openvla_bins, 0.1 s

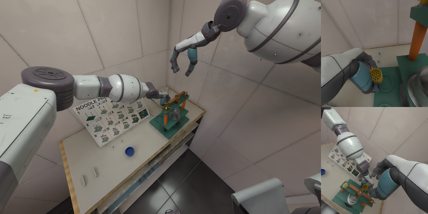R 105 -178 527, -2 70 72, -76 -48 44, 42, tips 21 27 153, 34 89 155, 9 90 155. L 45 -13 891, 23 75 62, -40 66 -64, 49, tips 21 -22 153, 34 -91 154, 9 -92 154. Base. Head -15 46. Camera 1539, 0 -70 -72

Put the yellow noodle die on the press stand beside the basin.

128 128 128 128 128 128 91 128 128 128 128 128 128 128 128 128 129 132 125 129 132 133 73 128 128 128 128 128 128 128 128 128 128 128 128 128 128
